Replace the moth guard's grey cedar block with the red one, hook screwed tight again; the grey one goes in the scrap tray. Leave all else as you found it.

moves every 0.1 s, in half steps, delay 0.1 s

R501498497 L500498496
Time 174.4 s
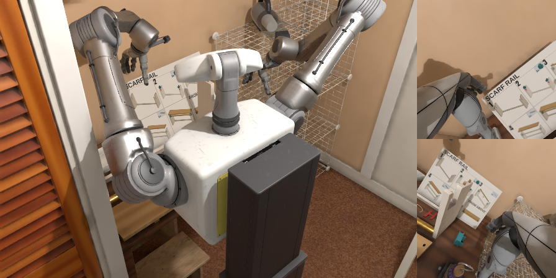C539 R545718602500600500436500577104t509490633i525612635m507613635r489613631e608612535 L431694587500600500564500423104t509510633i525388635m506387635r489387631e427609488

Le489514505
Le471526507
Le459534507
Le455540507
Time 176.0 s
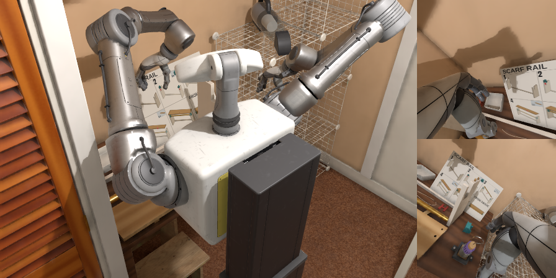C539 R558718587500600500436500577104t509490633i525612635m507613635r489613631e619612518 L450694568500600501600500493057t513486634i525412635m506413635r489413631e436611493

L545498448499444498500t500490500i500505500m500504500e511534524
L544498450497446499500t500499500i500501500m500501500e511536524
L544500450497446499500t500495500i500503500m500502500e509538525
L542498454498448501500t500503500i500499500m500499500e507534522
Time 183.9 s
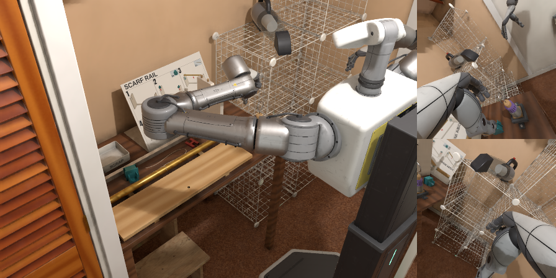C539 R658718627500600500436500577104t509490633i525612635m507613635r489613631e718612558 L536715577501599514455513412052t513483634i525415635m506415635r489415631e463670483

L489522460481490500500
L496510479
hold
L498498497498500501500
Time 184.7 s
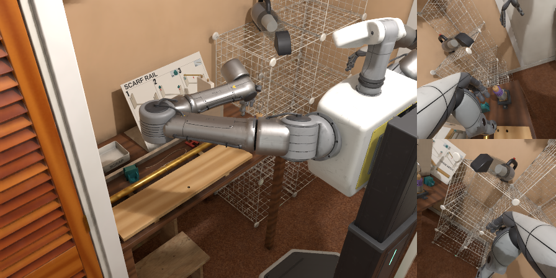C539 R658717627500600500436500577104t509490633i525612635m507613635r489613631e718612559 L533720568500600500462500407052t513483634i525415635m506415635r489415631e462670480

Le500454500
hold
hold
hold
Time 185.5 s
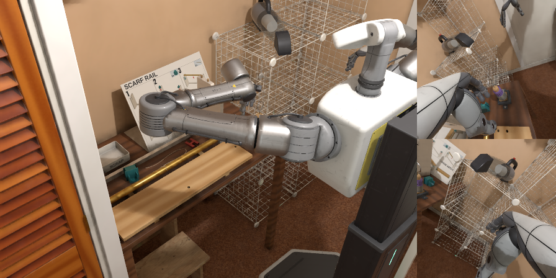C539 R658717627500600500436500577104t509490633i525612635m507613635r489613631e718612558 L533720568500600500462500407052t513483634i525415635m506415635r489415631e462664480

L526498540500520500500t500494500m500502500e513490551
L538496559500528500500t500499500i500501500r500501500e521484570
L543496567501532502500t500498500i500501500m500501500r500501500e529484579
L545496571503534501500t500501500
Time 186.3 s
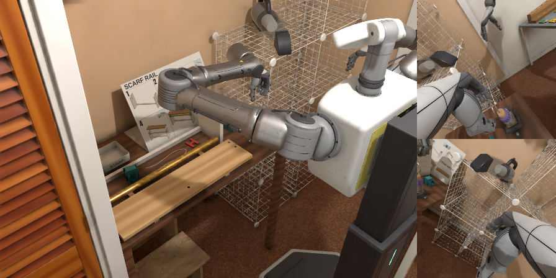C539 R658717627500600500436500577104t509490633i525612635m507613635r489613631e718612558 L547721592500600499428499431046t514480634i525418635m506418635r489418631e473660506

L506572510503532501500
L499582498503532501500
L498582497500530500500
L501572497500526500500e516548518
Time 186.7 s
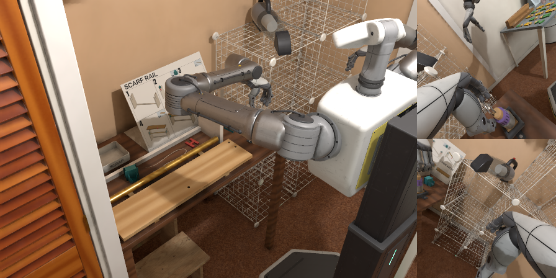C539 R658717627500600500436500577104t509490633i525612635m507613635r489613631e718612558 L549737595500600500413500451046t514480634i525418635m506418635r489418631e477670513

R501498497 L501556497500526500500e516534518
L499530498501550502500e527528531
L499508498501578502500
L502496499500592500500
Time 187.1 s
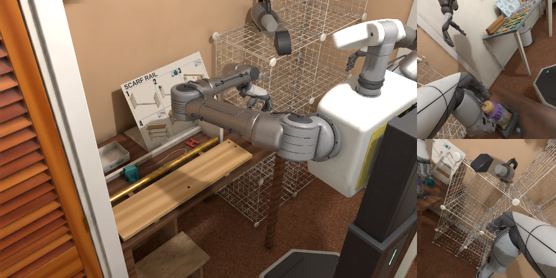C539 R658717627500600500436500577104t509490633i525612635m507613635r489613631e718612558 L549747595499600500402499479046t514480634i525418635m506418635r489418631e480679517

L502496499498594501500
L502496499498596501500e578502571
L501496497498596501500
L501496497499596503500
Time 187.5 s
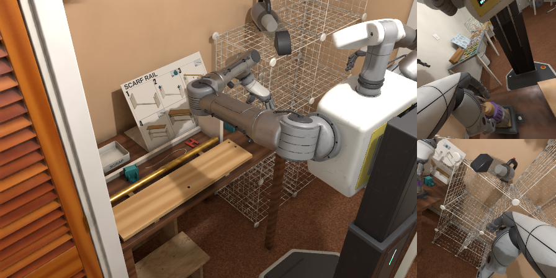C539 R658717627500600500436500577104t509490633i525612635m507613635r489613631e718612558 L549747595501600501411500546046t514480634i525418635m506418635r489418631e493682530

L501496497499590503500
L501496497498556504500e557490537
L499496498498520504500
hold
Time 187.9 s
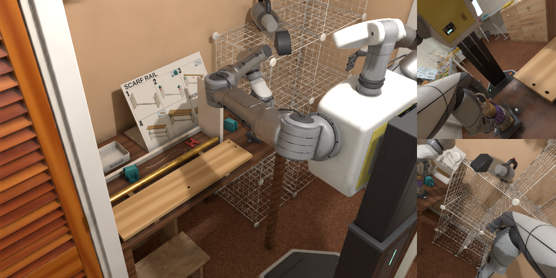C539 R658717627500600500436500577104t509490633i525612635m507613635r489613631e718612558 L549747595501600500445500584046t514480634i525418635m506418635r489418631e507682540

L498498497501500502500
hold
hold
L502502499t500499500i500501500m500502500r500502500
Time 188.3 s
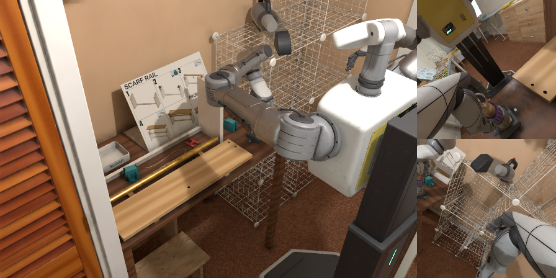C539 R658717627500600500436500577104t509490633i525612635m507613635r489613631e718612558 L549747595500600500445500584046t514480634i525418635m506418635r489418631e507681540

L503504501t501495500i500505500m500505500r500505500
Lt501492500i500508500m500508500r500508500
Lt502490500i500510500m500510500r500510500
Lt502490500i500505500m500505500r500505500
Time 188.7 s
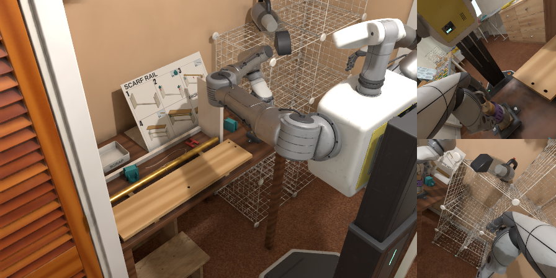C539 R658717627500600500436500577104t509490633i525612635m507613635r489613631e718612558 L549748596500600500445500584034t514475634i525425635m506425635r489425631e508682540

Lt500497500i500505500m500505500r500505500
Lt500497500i500504500m500503500
Lt500497499i500503499m500502499r500505500
Lt501488496i499505498m500502498
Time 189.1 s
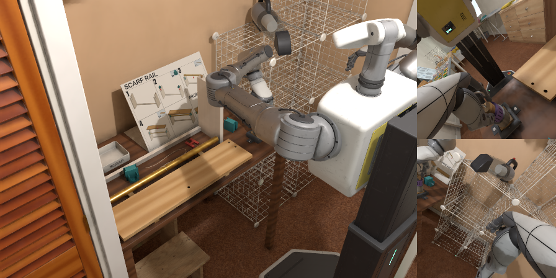C539 R658717627500600500436500577104t509490633i525612635m507613635r489613631e718612558 L549748596500600500445500584023t515469634i525431636m506431636r489431631e508682540

Lt501484495i499507497m500503498
Lt501485496i499508498m500504499
L501498497500494500500t501485496i499510498m500506499r500501500
L500498496500456500500t501485495i499511497
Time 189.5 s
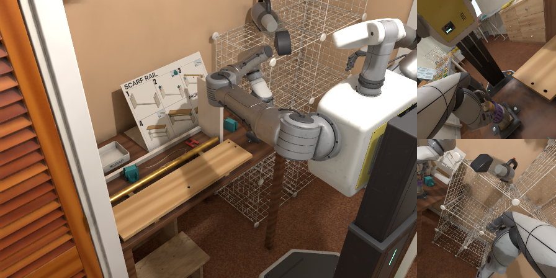C539 R658717627500600500436500577104t509490633i525612635m507613635r489613631e718612558 L549748596500600500445500583020t516466633i525430635m506430635r489434631e508682540

L498498497500412500500t501484495m500507498r500502500e432508453
L497498495502390499500t501484496
L497498495502386499500t501484495e409498428
L497498495502386499500t501484495
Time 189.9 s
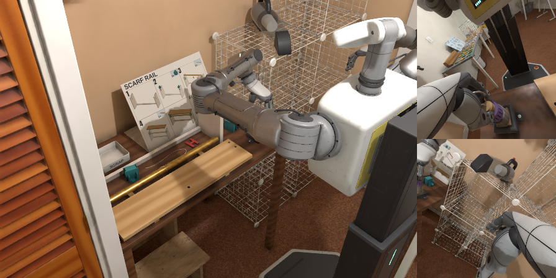C539 R658717627500600500436500577104t509490633i525612635m507613635r489613631e718611558 L549748596499600500407499536019t516467634i525431635m507431635r489436631e496683532

L498498497503388498500t501485495i498509497m500505498
L498500497503398498500t501487496i498508498
L500500496503406498500t500488497
L501500494503412498500t500488497i499508498m500504499e469498458
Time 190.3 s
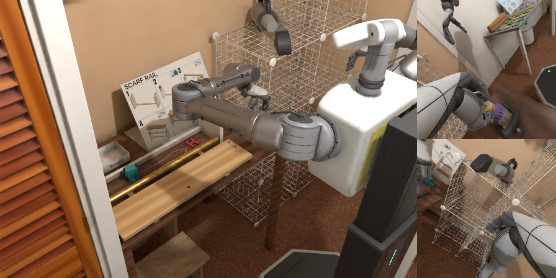C539 R658717627500600500436500577104t509490633i525612635m507613635r489613631e718612558 L549748596498600499408498461020t516467634i525431635m507431635r489436631e481679518

L503500493503412498500t500488497
L503500493503410498500t500489497
L501500494502402499500t500489497i499507498
L501500497503392501500t500490497
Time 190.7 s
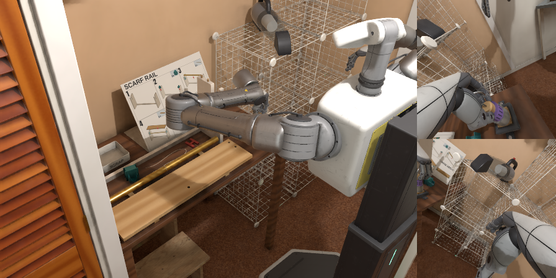C539 R658717627500600500436500577104t509490633i525612635m507613635r489613631e718612558 L549748595500600499450499413020t516467634i525431635m507431635r489436631e476683510

L502500499503388501500t500490497
L502500499504386502500t500491497
L502500499502386503500t500490498
L502498499501390502500t500489497e583550563
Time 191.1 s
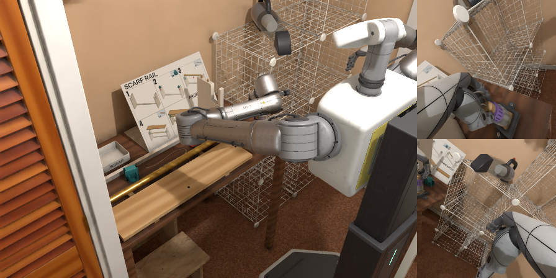C539 R658717627500600500436500577104t509490633i525612635m507613635r489613631e718612558 L549747595501600500529499404020t516467634i525431635m507431635r489436631e484701513

L502498496499428503500t500487496i499507498
L502498496500470504500t500488496
L500498496t500488497
Lt500488497
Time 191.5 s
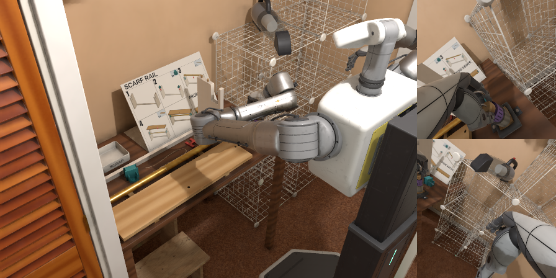C539 R658717627500600500436500577104t509490633i525612635m507613635r489613631e718612558 L550747596500600500566500425020t516467634i525431635m507431635r489436631e496708522

Lt500487496
Lt500490498i499506499
L499498498500502500500t500496499i500502499m500501499
L499498498500504500500t500501500i500500499m500499500
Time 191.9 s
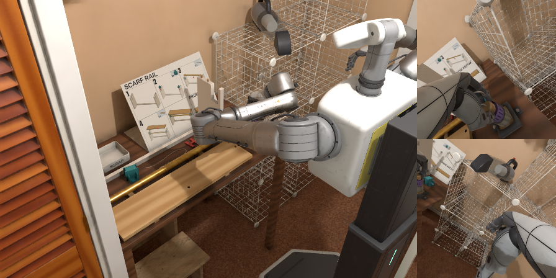C539 R658717627500600500436500577104t509490633i525612635m507613635r489613631e718612558 L550747595500600500566500425020t516467634i525431635m507431635r489436631e496708522

L498498497500506500500i500499500r500499500
L498498497500514500500t500501500m500499500r500498500
L499498498500546500500i500499500m500499500r500498500
L499500498500584500500t500503500i500498500m500497500r500497500e435460454
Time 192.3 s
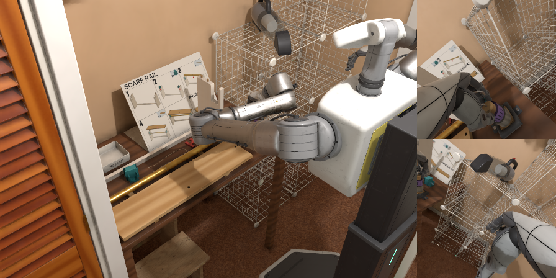C539 R658717627500600500436500577104t509490633i525612635m507613635r489613631e718612558 L550748595500600500558500419024t515469634i525429635m507430635r489435631e495707521

L498498497502606499500t499506500i500493500m500493500r500492500
L497498495501612497500t499506500i500494500r500490500
L497496495501612497500i500497500r500491500e445426462
L498496497501610497500
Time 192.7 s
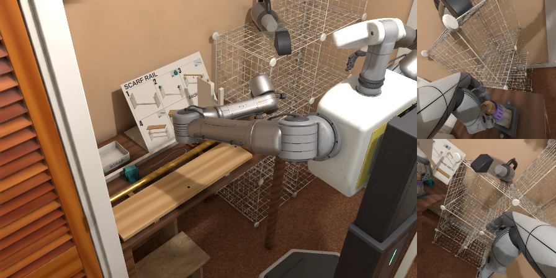C539 R658717627500600500436500577104t509490633i525612635m507613635r489613631e718612558 L549748595498600499487499401036t514475634i525423635m507423635r489426631e482698512

L499496498500600496500
L497496499500588496500e499390524
L496494500501582497500
L496494500499580498500
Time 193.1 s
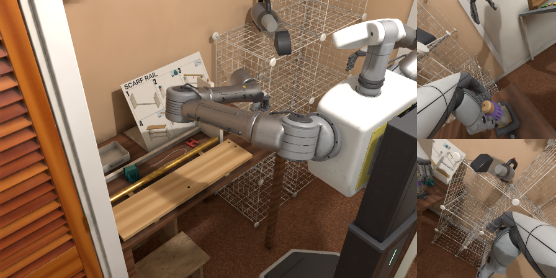C539 R658717627500600500436500577104t509490633i525612635m507613635r489613631e718612558 L549748595498600500426499433037t514476634i525423635m507423635r489423631e477677512

L500494500499582498500
L502494499499590498500e542536547
L502496499499600498500
L503496498497608499500e576530575
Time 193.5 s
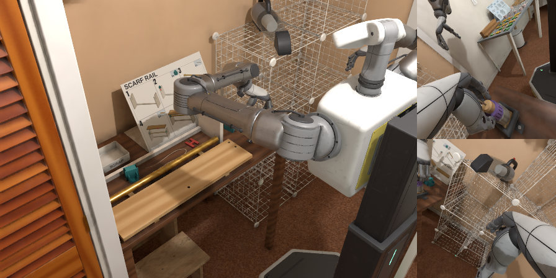C539 R658717627500600500436500577104t509490633i525612635m507613635r489613631e718612558 L548748596499600501402499480037t514476634i525423635m507423635r489423631e482675520

L505498497496612500500
L503496498497612502500e601508580
L503496498498610501500
L502498496498586501500
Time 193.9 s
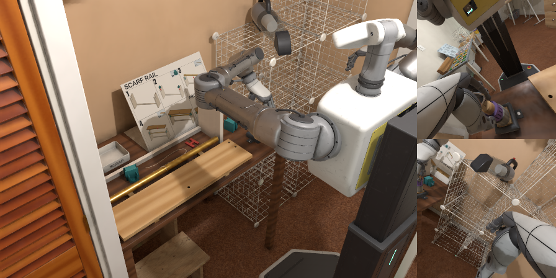C539 R658717627500600500436500577104t509490633i525612635m507613635r489613631e718612558 L549747596500600501423499564037t514476634i525423635m507423635r489423631e498680534

L502498496497544502500
hold
L500498496499502503500
hold
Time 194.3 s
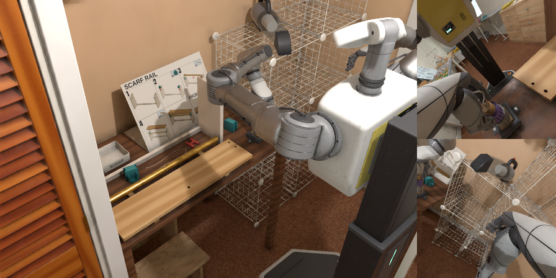C539 R658717627500600500436500577104t509490633i525612635m507613635r489613631e718612558 L549747596500600500445500584037t514476634i525423635m507423635r489423631e508680541

hold
L501498497500500500500t501496500i500503500m500504500r500504500
Lt501495500i500504500m500505500r500505500
Li500504500m500505500r500505500
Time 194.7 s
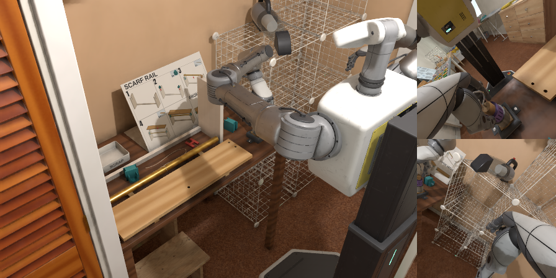C539 R658717627500600500436500577104t509490633i525612635m507613635r489613631e718612558 L549747596500600500445500584033t515474634i525425635m507425635r489425631e508680541

Lt501496500i500505500m500505500r500505500
Li500504500m500505500r500504500
Lt500497500i500504500r500503500
Li499501500m500501500r500503500
